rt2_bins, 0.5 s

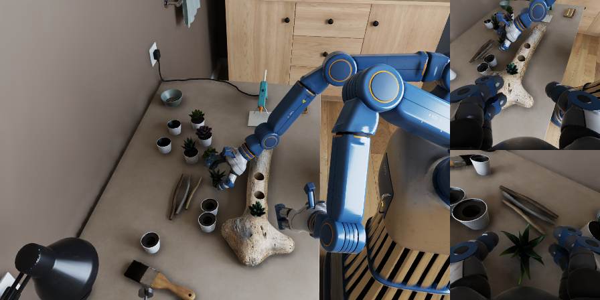R 726 12 61, 73 40 -55, 53 -84 10, 74, tips 0 -49 116, 15 47 117, -15 47 117. L 455 249 221, 40 -69 -60, -88 -48 -3, 56, tips 0 40 116, 16 -38 117, -15 -39 117. Camera 495 864 1027, 16 -70 -69, -98 -18 -5

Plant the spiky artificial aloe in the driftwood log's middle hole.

0 129 128 127 128 128 128 138 128 138 128 128 118 128 128 118 128 128 128 128 128 128 128 129 128 128 128 128 128 128 128 128 128
